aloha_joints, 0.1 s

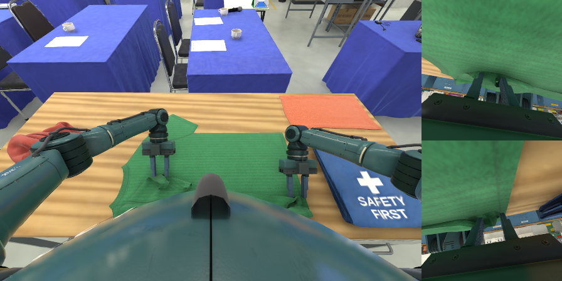R joints 53 40 -87 67 95 -106 27, 320 -300 828, -78 -1 -62, 1 -100 0, 36. L joints 57 19 -83 47 92 -106 28, 400 189 828, -71 -1 -70, 0 -100 2, 36. Torso joints 485. Base. Head 0 52. Camera 104 0 1405, 62 0 -79, 0 -100 0
[1.001, 0.340, -1.445, 0.829, 1.603, -1.851, 0.493, 0.33, 0.929, 0.700, -1.510, 1.162, 1.656, -1.859, 0.470, 0.33, 0.485, 0.000, 0.000, 0.000, 0.001, 0.907]

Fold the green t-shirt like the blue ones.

[1.010, 0.340, -1.442, 0.827, 1.597, -1.846, 0.490, 0.33, 0.938, 0.711, -1.504, 1.179, 1.646, -1.845, 0.474, 0.33, 0.485, 0.000, 0.000, 0.000, 0.002, 0.907]
